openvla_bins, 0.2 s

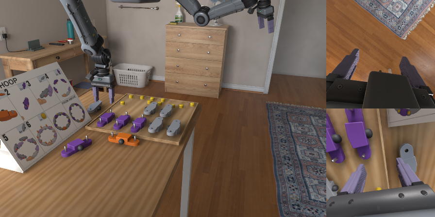R -279 -43 1281, -2 92 40, -97 -12 23, 68. L 586 -456 1536, 29 80 53, 18 50 -85, 94. Base. Camera 561, 2 -92 -40

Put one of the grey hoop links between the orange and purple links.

105 119 151 128 119 125 185 128 128 128 128 128 128 255 128 128 128
